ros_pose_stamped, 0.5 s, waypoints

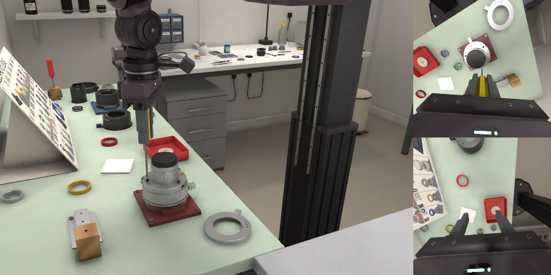R 386 -199 182, 1 0 -100, -100 1 -1, 62. L 443 103 177, 0 0 -100, 52 85 0, 20. Base. Camera 611 774 471, -38 -84 -40, -91 41 1
right_pose: {position: {x: 0.3863, y: -0.1992, z: 0.1817}, orientation: {x: -0.704, y: 0.710, z: -0.002, w: 0.001}}
right_gripper: {position: 0.0622}
left_pose: {position: {x: 0.4431, y: 0.1029, z: 0.1772}, orientation: {x: -0.270, y: -0.963, z: -0.001, w: 0.002}}
left_gripper: {position: 0.0196}
base: {forward: 0.0000, left: 0.0000, turn_left: 0.000}

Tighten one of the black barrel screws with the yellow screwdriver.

right_pose: {position: {x: 0.3863, y: -0.1992, z: 0.1814}, orientation: {x: -0.704, y: 0.710, z: -0.003, w: 0.001}}
left_pose: {position: {x: 0.4418, y: 0.1017, z: 0.1767}, orientation: {x: -0.011, y: -1.000, z: -0.002, w: -0.001}}
left_gripper: {position: 0.0001}
base: {forward: -0.0002, left: -0.0002, turn_left: 0.000}
